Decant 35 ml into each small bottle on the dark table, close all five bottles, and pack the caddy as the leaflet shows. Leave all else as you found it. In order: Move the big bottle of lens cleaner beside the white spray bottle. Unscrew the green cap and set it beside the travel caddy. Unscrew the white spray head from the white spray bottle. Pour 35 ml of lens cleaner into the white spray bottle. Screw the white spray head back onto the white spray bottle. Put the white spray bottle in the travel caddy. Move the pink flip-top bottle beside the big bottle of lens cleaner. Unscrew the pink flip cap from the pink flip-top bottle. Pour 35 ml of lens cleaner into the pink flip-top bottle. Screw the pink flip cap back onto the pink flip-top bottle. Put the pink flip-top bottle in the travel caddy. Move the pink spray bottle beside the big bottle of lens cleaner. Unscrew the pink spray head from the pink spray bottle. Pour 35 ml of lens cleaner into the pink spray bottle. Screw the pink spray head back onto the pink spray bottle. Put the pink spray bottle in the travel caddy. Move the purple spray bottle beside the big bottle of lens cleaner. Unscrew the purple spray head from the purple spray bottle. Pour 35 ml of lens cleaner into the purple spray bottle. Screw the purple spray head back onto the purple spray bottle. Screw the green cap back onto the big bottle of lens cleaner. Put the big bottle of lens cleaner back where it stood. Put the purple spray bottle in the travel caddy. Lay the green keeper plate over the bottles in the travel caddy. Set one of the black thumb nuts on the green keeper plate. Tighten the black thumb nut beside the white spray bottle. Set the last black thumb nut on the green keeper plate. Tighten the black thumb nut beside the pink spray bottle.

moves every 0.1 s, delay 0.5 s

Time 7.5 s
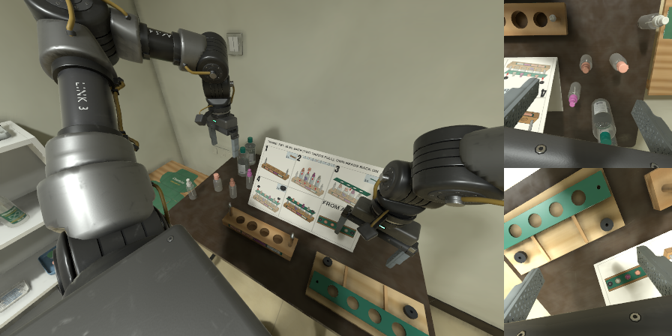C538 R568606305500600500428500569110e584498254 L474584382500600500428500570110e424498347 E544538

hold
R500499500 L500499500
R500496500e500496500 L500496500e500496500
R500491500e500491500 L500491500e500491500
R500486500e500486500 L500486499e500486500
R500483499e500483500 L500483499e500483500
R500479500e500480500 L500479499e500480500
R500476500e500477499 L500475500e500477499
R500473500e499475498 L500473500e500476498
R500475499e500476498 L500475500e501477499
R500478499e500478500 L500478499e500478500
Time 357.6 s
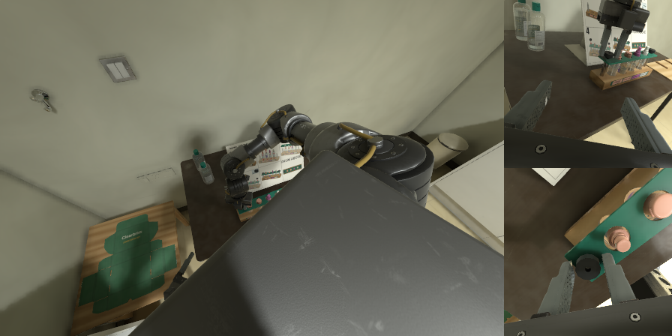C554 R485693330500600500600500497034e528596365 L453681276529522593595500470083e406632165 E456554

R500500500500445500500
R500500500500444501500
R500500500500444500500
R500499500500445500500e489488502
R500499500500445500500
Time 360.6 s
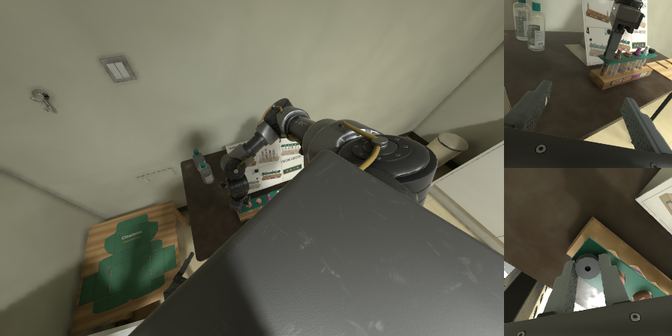C554 R485693330500600500540500591026e525592366 L453681276529522593595500470083e406632165 E456554

R501500500500541500500
R501500500500527500500
R501500499500520500500
R501500499500519500500
R501500500500518500500
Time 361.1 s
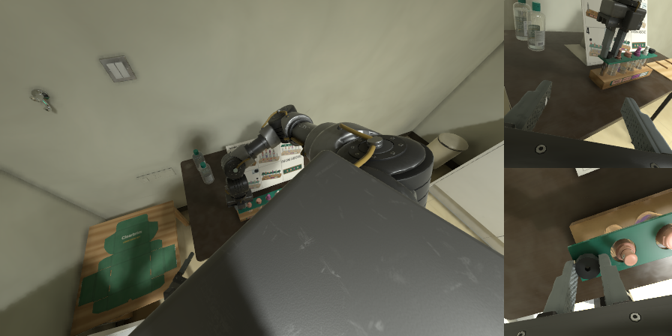C554 R485693330500600500599500517026e529596365 L453681276529522593595500470083e406632165 E456554

R500500500500520500500
R500500500500533500500
R500500500500547500500
R500500500500554500500
R501500500500555500500e504506497
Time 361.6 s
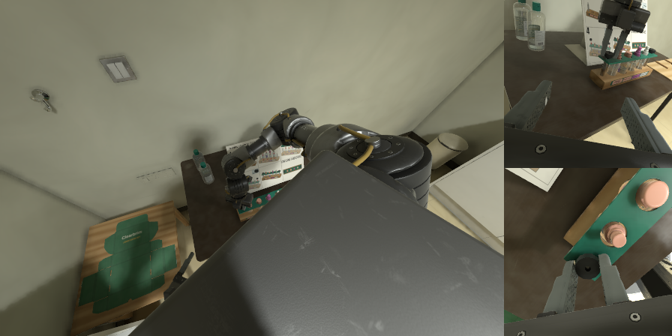C554 R486693330500600500595500470026e530598364 L453681276529522593595500470083e406632165 E456554

R501500499500555500500
R501500499500555500500e502504498
R500500499500555500500e499499500
R500500500500555500500
R500500500500555500500
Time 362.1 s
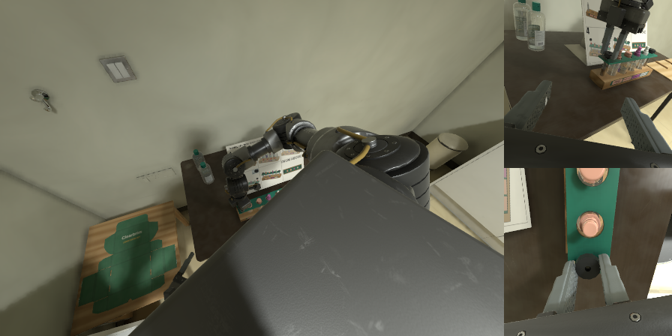C554 R485693330500600500543500410026e533602362 L453681276529522593595500470083e406632165 E456554

R500500500500552500500
R500500500500534500500
hold
R500500499500502500500
hold
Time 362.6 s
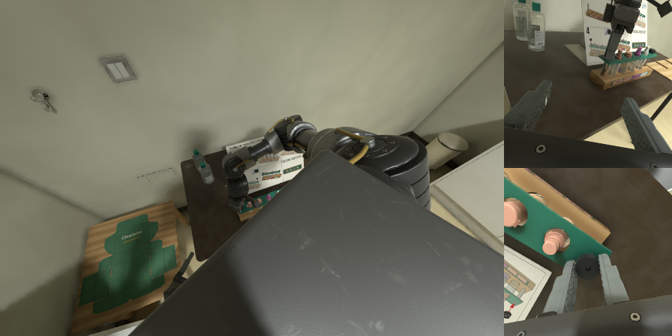C554 R486693330500600500457500410026e534603361 L453681276529522593595500470083e406632165 E456554

hold
R500500499500478500510e495494504
R500500499500456500508
R500500500500445500500
R500500500500444500500
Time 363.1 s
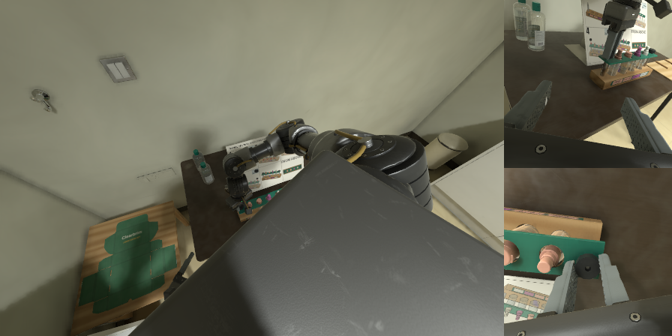C554 R486693330500600500425500434026e535605360 L453681276529522593595500470083e406632165 E456554

R500499500500444500500
R500499500500445500500
R500500500500444500500e492490505
R500500500500444500500
R500500500500444500500
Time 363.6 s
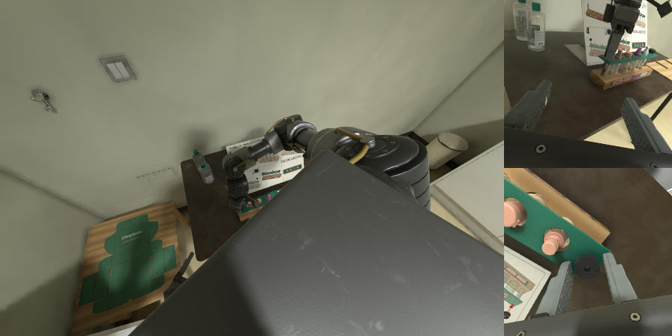C554 R486693330500600500486500401034e533602362 L453681276529522593595500470083e406632165 E456554

R500500500500444500500
R500499501500444500500
R500499500500444500500e491489504
R500500500500444500500
R500500500500444500500
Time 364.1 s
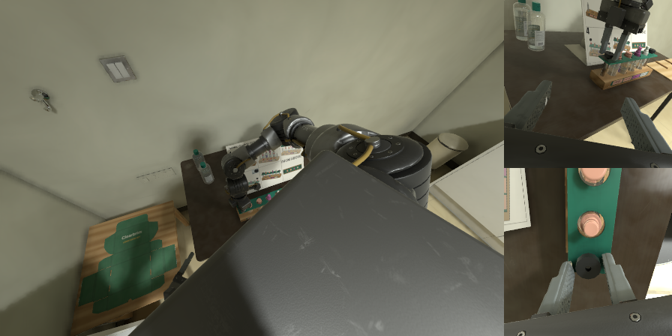C554 R486693330500600500569500427034e530598364 L453681276529522593595500470083e406632165 E456554

R500500500500444500500
R500500500500444500500
R500500500500445500500e490489503
R500500500500445500500
R500499500500444500500
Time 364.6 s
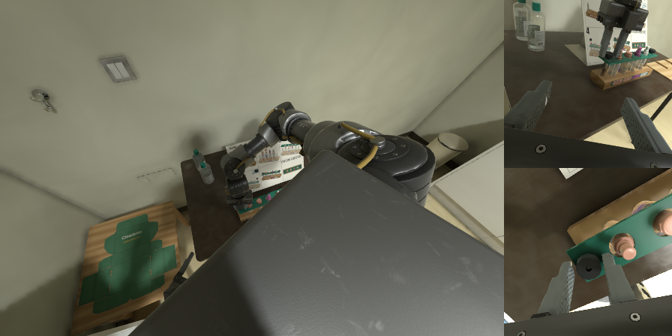C554 R486693330500600500596500528034e526593366 L453681276529522593595500470083e406632165 E456554

R500500500499444500500
R500500500499444500500
R501500500500445500500e488488502
R500499500500444500500
R500499500500443500500e497497500
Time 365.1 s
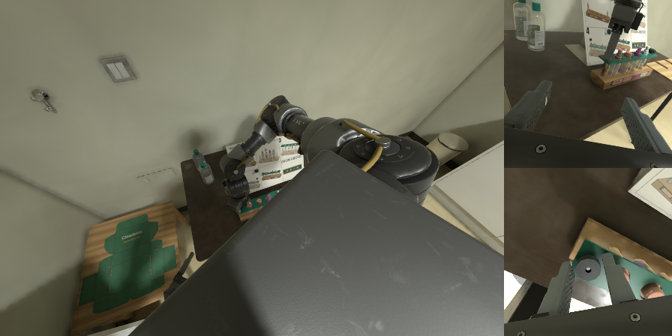C554 R486693330500600500528500596034e521589367 L453681276529522593595500470083e406632165 E456554

R500500500500444500500
R501500500500445500500e504503500
R500500500500444500500
R501500500499448500500
R499500500500467500500
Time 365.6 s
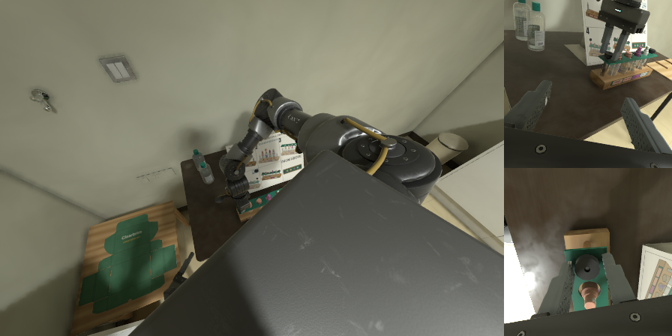C554 R485693330500600500441500581034e517584367 L453681276529522593595500470083e406632165 E456554

R500500500500487500500
hold
hold
R500500500500523500482
R500500500500545500500
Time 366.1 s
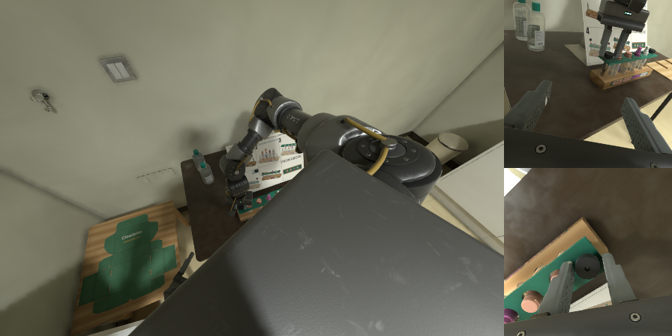C554 R486693330500600500400500500034e516584367 L453681276529522593595500470083e406632165 E456554

R500500499500556500500
R500500500500557500500
R500500500500557500500
R500500500500557500500
R500500499500556500500e507508498
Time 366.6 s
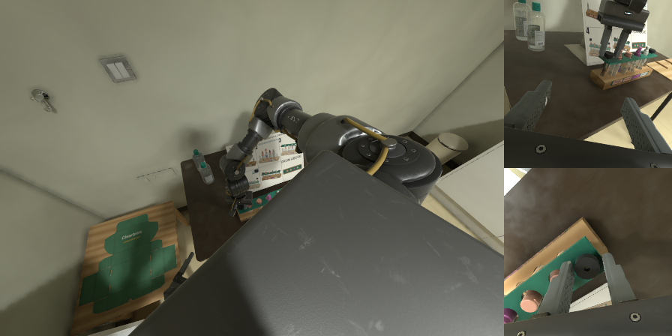C554 R485693330500600500401500515033e516584367 L453681276529522593595500470083e406632165 E456554

R500500500500556500500
R500500500500557500500
R499500500500557500500
R500500499500557500500
R500500500500554500500
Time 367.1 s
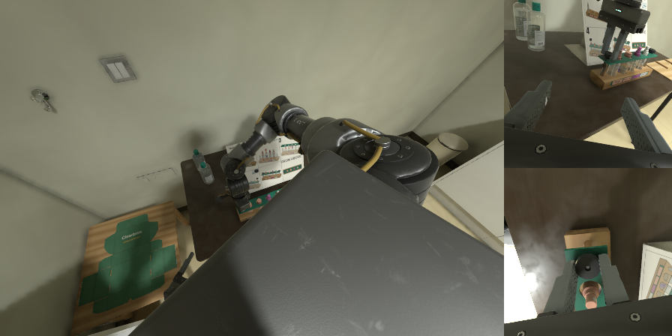C554 R486693330500600500470500595026e523590367 L453681276529522593595500470083e406632165 E456554

R500500500500542500500
R500500500500528500500e501502499
R500500500500521500500
R500500500500519500500
R500500500500518500500
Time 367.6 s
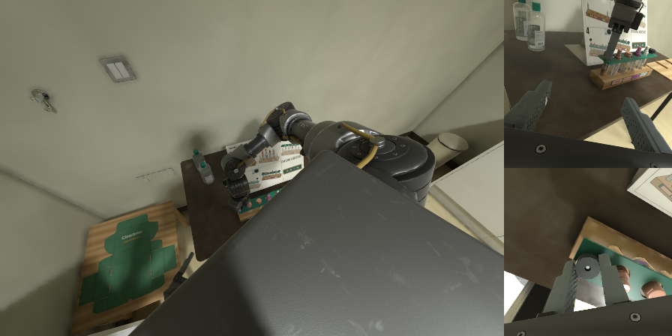C554 R486693330500600500557500582026e527594365 L453681276529522593595500470083e406632165 E456554

R500500500500521500500
R500500500500534500500
R500500500500545500500
R500500500500540500500
R500500499500528500500
